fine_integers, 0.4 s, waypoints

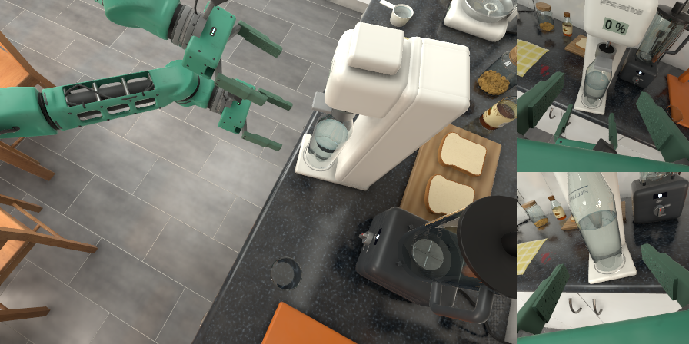R 482 214 131, 91 26 -31, 28 -96 0, 104. L 442 203 296, 87 25 -42, 28 -96 0, 104. Base. Camera 606 -99 696, -18 30 -94, 86 52 0
48184,21374,13050,-23933,-3397,-17393,10400,44204,20327,29574,-25069,-3525,-15922,10400,0,0,0

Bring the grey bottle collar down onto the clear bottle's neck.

done
